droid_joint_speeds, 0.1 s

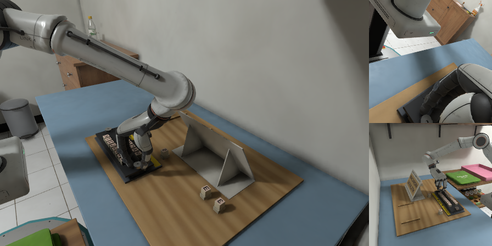R joints 37 39 77 -25 120 164, 492 -277 57, 0 0 -100, -42 91 0, 20, tips 20 44 177, 34 86 178, 8 85 178, -14 60 80, -31 59 72. Torso joints 424. Base. Camera 295 -808 511, 51 71 -49, 82 -58 0

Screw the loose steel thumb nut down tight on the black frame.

[-0.33, 0.13, -0.20, -1.01, 0.49, -1.37, 0.83, -0.003, -0.019, 0.004, 0.002, 0.019, 0.003, 0.000, 0.017, 0.005, 0.000, 0.000, 0.000, 0.000, 0.000, 0.000, 0.000, 0.000, 0.000, 0.00]
